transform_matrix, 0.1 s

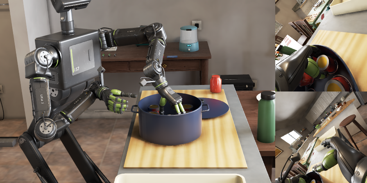R 473 -132 1028, 96 27 -8, 28 -96 6, 86, tips 15 -4 124, 21 97 125, 4 97 125, -13 98 121, -28 98 106. L 586 4 917, -4 -2 -100, -100 1 4, 66, tips 15 -6 124, 24 -87 125, 6 -86 125, -10 -42 57, -22 -41 51. Base. Camera 1488 -1437 1634, -56 76 -33, 81 58 -5
right matrix: 0.064 0.277 0.959 0.473 0.080 -0.959 0.271 -0.132 0.995 0.059 -0.083 1.028; gripper: 0.086; thumb: 0.015 -0.004 0.124; index: 0.021 0.097 0.125; middle: 0.004 0.097 0.125; ring: -0.013 0.098 0.121; little: -0.028 0.098 0.106
left matrix: -0.008 -0.999 -0.038 0.586 -1.000 0.009 -0.023 0.004 0.023 0.038 -0.999 0.917; gripper: 0.066; thumb: 0.015 -0.006 0.124; index: 0.024 -0.087 0.125; middle: 0.006 -0.086 0.125; ring: -0.010 -0.042 0.057; little: -0.022 -0.041 0.051
base: 0.000 0.000 0.000

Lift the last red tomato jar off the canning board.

right matrix: 0.062 0.279 0.958 0.473 0.079 -0.959 0.274 -0.132 0.995 0.059 -0.082 1.028
left matrix: -0.008 -0.999 -0.039 0.586 -1.000 0.009 -0.023 0.004 0.023 0.039 -0.999 0.917; gripper: 0.069; thumb: 0.015 -0.005 0.124; index: 0.024 -0.088 0.126; middle: 0.006 -0.088 0.125; ring: -0.010 -0.041 0.062; little: -0.022 -0.040 0.054
